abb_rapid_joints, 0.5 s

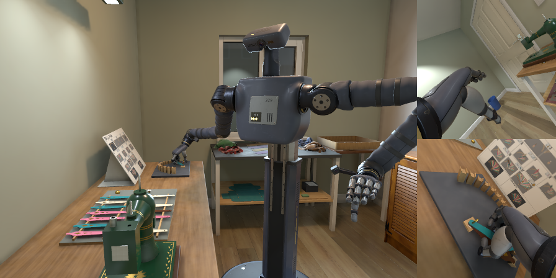R joints -51 25 91 53 88 -79 -86, -116 -700 21, 1 2 -100, 94 -34 0, 20, tips 16 21 106, 17 69 107, 7 44 74, -10 41 65, -21 39 59. L joints -13 98 -66 132 -77 -77 145, 337 379 153, 72 0 -70, -70 0 -72, 96, tips 15 12 123, 21 -106 124, 4 -106 125, -13 -107 122, -28 -104 102. Torso joints 710. Base. Camera 1126 480 459, -79 -60 -16, -60 80 -1
T_ROB_R: MoveAbsJ [-50.7,25.2,90.5,52.8,88.4,-79.1,-85.6], vmax, fine, tool0;
T_ROB_R: g_MoveTo 20.2;
T_ROB_R: Set_thumb [16.4,21.2,106.2];
T_ROB_R: Set_index [17.1,69.2,107.5];
T_ROB_R: Set_middle [6.7,43.6,73.6];
T_ROB_R: Set_ring [-10.2,40.8,65.3];
T_ROB_R: Set_little [-21.4,39.4,59.1];
T_ROB_L: MoveAbsJ [-13.4,98.1,-65.7,132.3,-76.9,-77.4,144.5], vmax, fine, tool0;
T_ROB_L: g_MoveTo 96.0;
T_ROB_L: Set_thumb [15.1,12.0,123.1];
T_ROB_L: Set_index [21.1,-105.7,124.2];
T_ROB_L: Set_middle [4.0,-106.2,125.3];
T_ROB_L: Set_ring [-12.5,-106.9,121.6];
T_ROB_L: Set_little [-28.1,-104.4,102.2];
Set_torso [710.2];
Set_base [0.0,0.0,0.0];

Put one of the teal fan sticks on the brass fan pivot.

T_ROB_R: MoveAbsJ [-53.1,24.1,92.1,57.8,89.3,-80.8,-81.7], vmax, fine, tool0;
T_ROB_R: g_MoveTo 17.6;
T_ROB_R: Set_thumb [17.3,24.1,106.3];
T_ROB_R: Set_index [17.2,69.3,107.3];
T_ROB_R: Set_middle [6.7,43.6,73.7];
T_ROB_R: Set_ring [-10.2,39.8,66.1];
T_ROB_R: Set_little [-20.7,39.4,59.4];
T_ROB_L: MoveAbsJ [-13.4,98.1,-65.7,132.2,-77.0,-77.4,144.6], vmax, fine, tool0;
